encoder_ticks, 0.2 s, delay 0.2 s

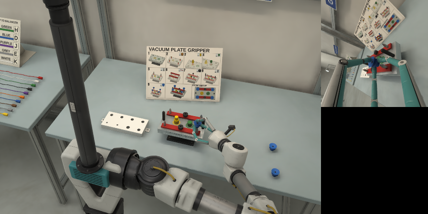R joints 102 104 -129 129 -7 15 -109, 501 -258 152, 68 67 -29, -23 -19 -96, 19, tips 0 -17 198, 13 8 198, -14 8 198. Torso joints 315. Base. Camera -538 -441 1246, 69 24 -68, 31 -95 -2
3214,3227,583,3512,1974,2214,808,19,0,-17,198,13,8,198,-14,8,198,315,0,0,2048

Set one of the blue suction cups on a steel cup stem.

3226,3230,565,3513,1983,2213,792,4,0,-8,196,3,1,195,-3,1,194,316,0,0,2048
